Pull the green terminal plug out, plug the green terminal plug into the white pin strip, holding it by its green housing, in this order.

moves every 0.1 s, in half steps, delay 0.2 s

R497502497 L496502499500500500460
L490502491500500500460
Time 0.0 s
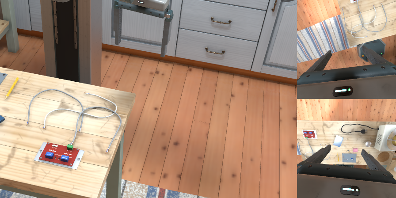C541 R376682500500600500406500534128e339630573 L508695530500600500406500534128e570654578

L481506481500498500460
L461512458500496500460e479476473
R497504497 L437518432500496500460
L420526412500496500479
L413532404500496500500
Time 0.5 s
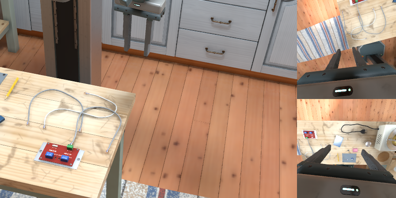C541 R376682500500600500406500534128e339629573 L504696526500600500406500533035e569651576

L413540404500494500500e431466424
L414544406e429476425
L416552407497496501500e428484429
L418556407497496501500e425488433
L419564410497494501500e425496437
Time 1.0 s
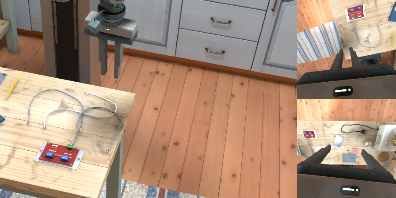C541 R376682500500600500406500534128e339629573 L486704506501600501404500530027e552640558

L422572415497494501500e423504438
L426582420497494501500
L433590425
L444594437497496501500
L455594448496496501500
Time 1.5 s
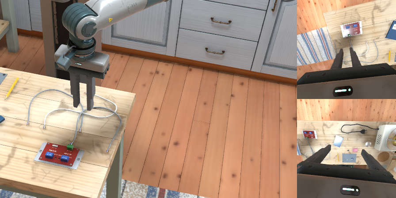C541 R376682500500600500406500534128e339629573 L468721486500600501403500526027e529641539

L469580465496494501500e468526475
L480560477
L490536486
hold
L497508497500500500500
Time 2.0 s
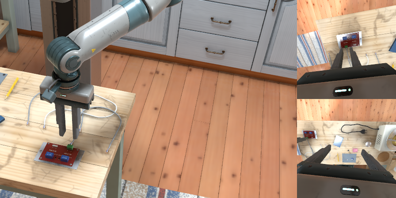C541 R376682500500600500406500534128e339629573 L462736479500600500403500523027e521647533

hold
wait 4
L497504497
hold
hold
hold
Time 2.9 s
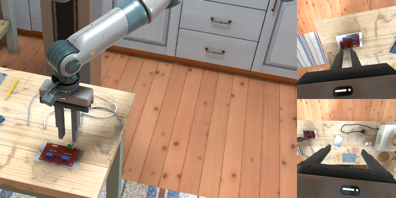C541 R376682500500600500406500534128e339629573 L461737478500600500403500523027e520648533

L499506497
L499518496
L501532496
L501544496500498500500
L499548496
L499540497
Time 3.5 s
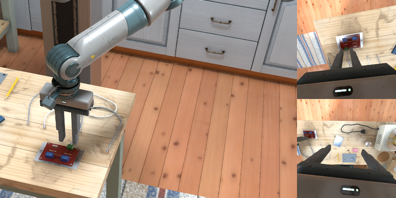C541 R376682500500600500406500534128e339629573 L462740478500600500403500523027e520649532

L498530499
L496516499
hold
hold
L499504497501500498473
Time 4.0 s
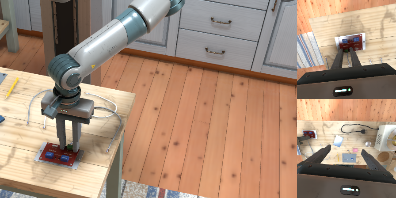C541 R376682500500600500406500534128e339629573 L462747478500600500402500522027e520653531

hold
hold
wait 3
L498498499
L498492499
L498486499
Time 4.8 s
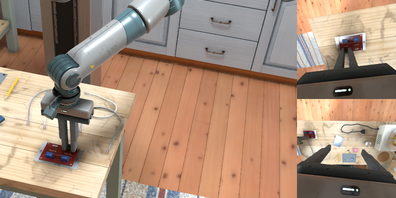C541 R376682500500600500406500534128e339629573 L462747478500600500402500522014e519653531

L496480499
L496476499
L494476498
L489486501500500500500
L479490502
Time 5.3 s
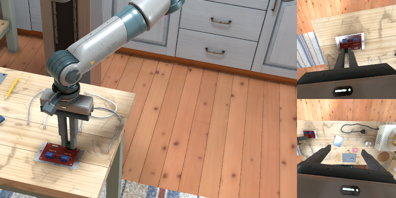C541 R376682500500600500406500534128e339629573 L462743478500600500402500522014e520651532

L467496504
L460500506
L458506508
L460510506
L469512505
